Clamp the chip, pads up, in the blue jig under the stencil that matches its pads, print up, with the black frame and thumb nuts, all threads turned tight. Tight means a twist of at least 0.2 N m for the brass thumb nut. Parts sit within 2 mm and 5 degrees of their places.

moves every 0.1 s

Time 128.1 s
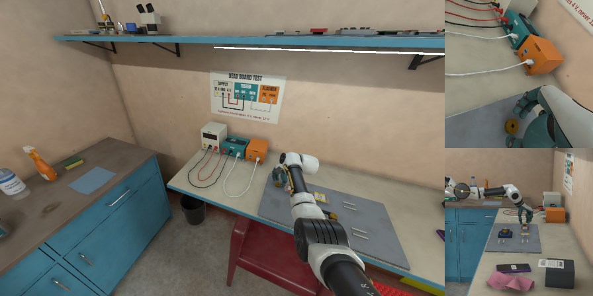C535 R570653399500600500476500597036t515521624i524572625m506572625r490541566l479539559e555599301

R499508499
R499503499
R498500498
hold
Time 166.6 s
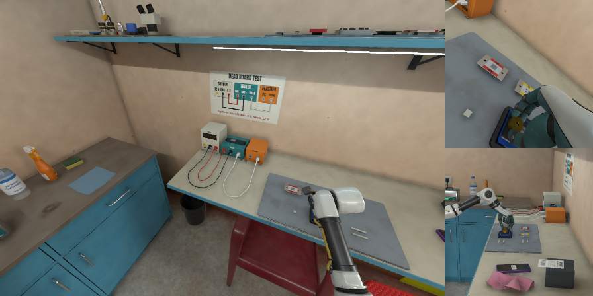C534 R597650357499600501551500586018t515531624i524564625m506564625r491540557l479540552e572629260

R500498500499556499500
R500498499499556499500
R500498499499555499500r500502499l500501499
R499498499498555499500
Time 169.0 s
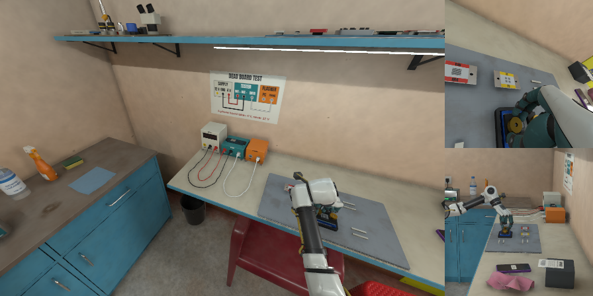C534 R598650356500600499579500561027t515526625i524568625m506568625r490540561l478540555e559628270

R498498499500445500500l500499504
R498499499501446501500r500500502l501499504
R499499499501445501500r500500502l500500503
R499498499500446501500r500500502
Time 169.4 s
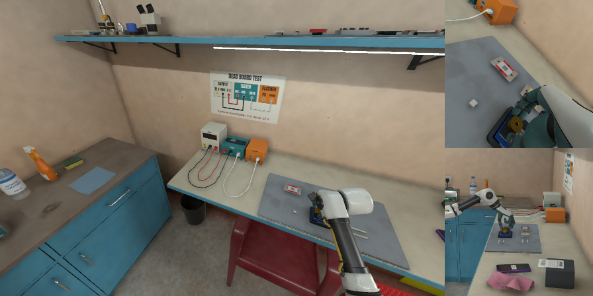C534 R598650356501600500511500599028t515526625i524568625m507569625r490540564l479539559e577627259

R499498500500447501500r500500502
R499497500500448502500r500500502
R499498499500449502500
R499497499500450501500
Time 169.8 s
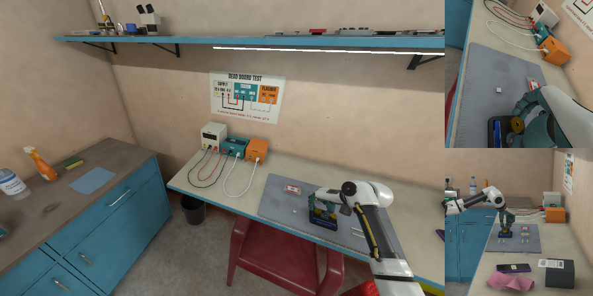C534 R597650356501600500446501584028t515525625i524568625m507569625r490540566l478539559e590617263

R500498500499450501500
R500497500499451501500
R498497500500458501500
R498497499500464501500
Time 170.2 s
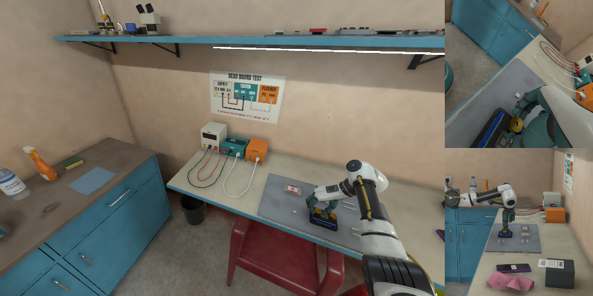C535 R598650356500600500405500531028t515525625i524568625m507569625r490540566l478539559e586606281

R499497498500468500500
R498497498500479500500
R498497498500491500500
hold
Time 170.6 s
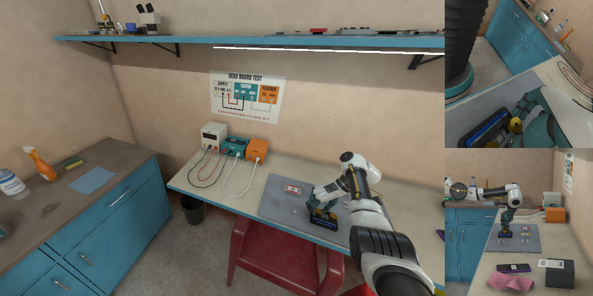C535 R598650356499600500400499500028t515525625i524568625m507569625r490540566l478539559e582596292

R499498498500500499500
hold
Rt500505499i500497500m500496500
R498498498t500506499i500495500m500495500
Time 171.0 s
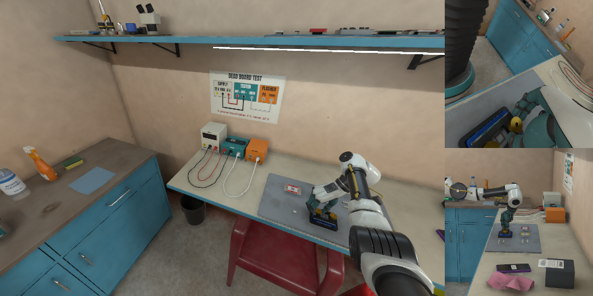C535 R598650356500600500400500500024t515527625i524567625m507567625r490540566l478539559e582596293

Rm500495500
R498498498500501500500t500502500i499500500m499500500
R498498498500503500500t501507498i499499499m500498498r500500499l501500499
R499498498500513500500t501512497i499496499m500496498r500500497l501500497
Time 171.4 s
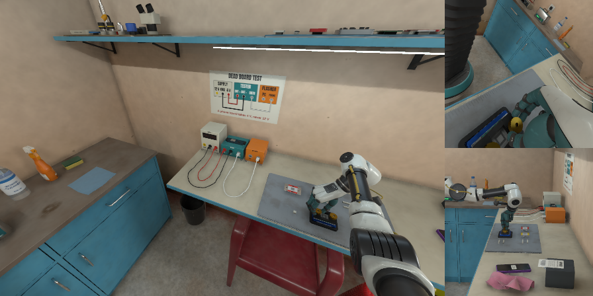C535 R597650356500600500400500502022t515528625i523565625m506565625r490540566l479539559e582597291

R499498499500525499500t501515496i500495499m500494498
R499498498500531499500r500500497l501500497
R498498498501536500500t502514496i499494498m499493498r500500497l501500497
R498498499501544501500t503513496
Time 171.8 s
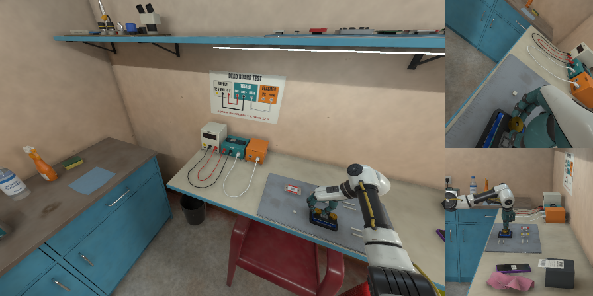C535 R597650356501600500414501551018t513530624i524563625m506564625r490540561l479539555e588609277

R498498499501549501500i499494498r500500497l500500498
R498498499500550500500t504514496r500500497l500500498
R498498500500551500500
R498498500501551499500
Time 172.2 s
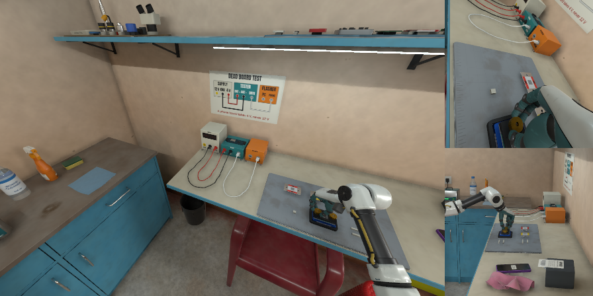C534 R597650356500600499470501596018t514530624i524563625m506564625r491540558l479539553e588619260

R498498500501553499500r499501498l500501499
R499498500500553499500
R499498500500554499500
R499497500500554499500r500502499l500501499
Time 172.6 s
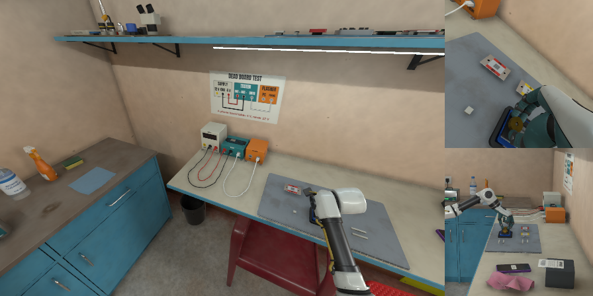C534 R597650356499600500546500589018t514531624i524564625m506564625r490540557l479540552e573628260

R499497500500552499500
R499497500499535499500
hold
R500497499499503499500
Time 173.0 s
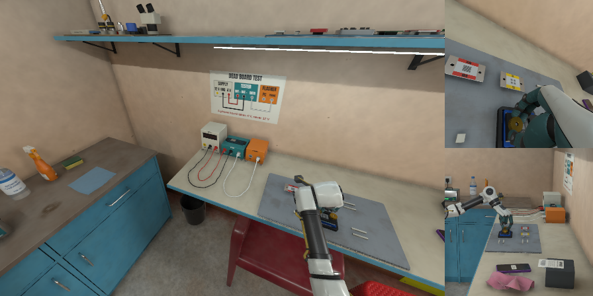C535 R598650356500600500578500563018t515530624i524564625m506564625r490542556l478541551e561629267

hold
hold
R499498500500517500500
R499498500500532500500
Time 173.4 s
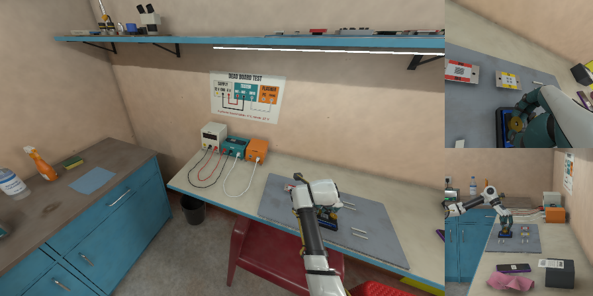C534 R598650356500600500583500555018t515530624i524564625m506563625r490542556l478541551e559628269

R499497500500524499500
R499497499500509499500
hold
hold
